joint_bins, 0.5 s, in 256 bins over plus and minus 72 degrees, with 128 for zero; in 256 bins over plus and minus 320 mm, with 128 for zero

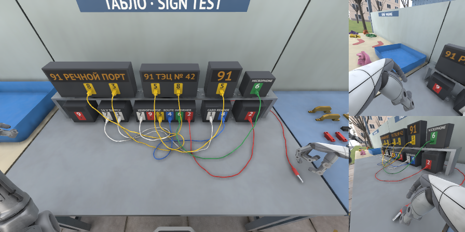R joints -9 70 7 88 122 -82 -33, 392 -530 872, -36 52 -78, 82 57 1, 12, tips 16 30 122, 18 72 123, 7 46 80, -11 43 71. L joints 11 23 44 138 23 -108 56, 447 560 1046, 58 -28 -77, -43 -90 0, 15, tips 16 -28 122, 18 -73 124, 7 -47 80, -11 -44 71. Torso joints 735. Base. Head 0 46. Camera 134 -2 1435, 69 0 -72, 0 -100 0

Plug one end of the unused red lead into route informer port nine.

171 124 90 103 122 89 93 31 128 128 128 128 128 128 128 128 128 128 128 128 128 128 128 128 128 127 128 38 128 128 128 128 128 128 128 128 128 128 128 128 128 128 128 128 128 128
